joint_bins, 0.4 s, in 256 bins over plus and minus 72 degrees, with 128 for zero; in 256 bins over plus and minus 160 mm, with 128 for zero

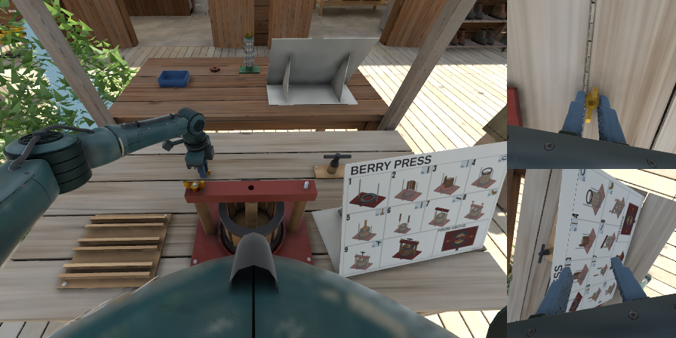R joints 142 104 -111 121 -91 102 74, 337 -460 343, 35 0 -94, -77 -57 -28, 52. L joints 72 20 -95 53 82 -72 -61, 578 170 33, 0 0 -100, 99 -10 0, 18. Torso joints 414. Base. Head 0 49. Camera 108 0 580, 66 0 -75, 0 -100 0

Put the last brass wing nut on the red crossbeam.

128 128 128 128 128 128 128 121 138 132 129 156 129 116 163 1 128 128 128 128 128 128
